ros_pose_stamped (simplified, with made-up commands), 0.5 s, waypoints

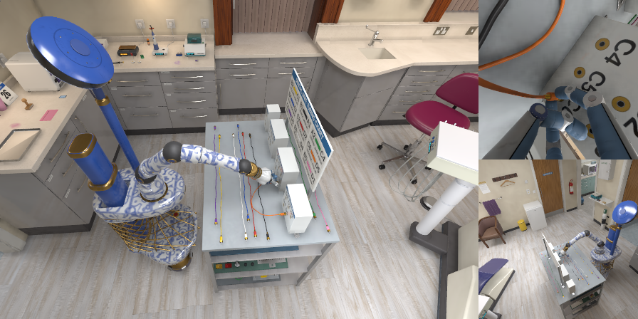R 756 -85 948, 73 9 -68, 67 10 73, 19, tips 0 29 102, 11 -4 143, -11 -7 143. Base. Camera 485 -796 1968, 6 65 -75, 100 -8 2
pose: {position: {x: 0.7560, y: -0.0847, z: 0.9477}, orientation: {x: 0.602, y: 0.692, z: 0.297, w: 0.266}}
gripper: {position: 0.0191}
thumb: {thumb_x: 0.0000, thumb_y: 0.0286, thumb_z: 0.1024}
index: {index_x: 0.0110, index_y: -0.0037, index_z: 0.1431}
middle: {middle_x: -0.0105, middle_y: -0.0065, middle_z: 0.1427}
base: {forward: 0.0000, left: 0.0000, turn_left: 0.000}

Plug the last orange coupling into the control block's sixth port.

pose: {position: {x: 0.7646, y: -0.0846, z: 0.9473}, orientation: {x: 0.600, y: 0.694, z: 0.297, w: 0.265}}
gripper: {position: 0.0047}
thumb: {thumb_x: 0.0000, thumb_y: 0.0277, thumb_z: 0.1018}
index: {index_x: -0.0051, index_y: 0.0001, index_z: 0.1375}
middle: {middle_x: 0.0054, middle_y: -0.0001, middle_z: 0.1375}
base: {forward: 0.0001, left: 0.0000, turn_left: 0.000}
